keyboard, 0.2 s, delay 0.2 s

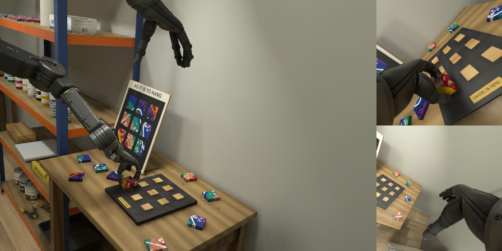R -48 77 635, 0 100 0, 85 0 53, 81, tips 13 -10 103, 18 89 104, 3 90 105, -11 90 102, -24 88 86. L -153 551 978, 0 100 0, -78 0 -63, 45, tips 13 -10 105, 20 -68 105, 5 -68 105, -9 -36 47, -18 -35 42. Base. Camera 607, 4 31 95, 99 -11 0

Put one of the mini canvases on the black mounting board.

L> f9 x15 thumb -2 0 0
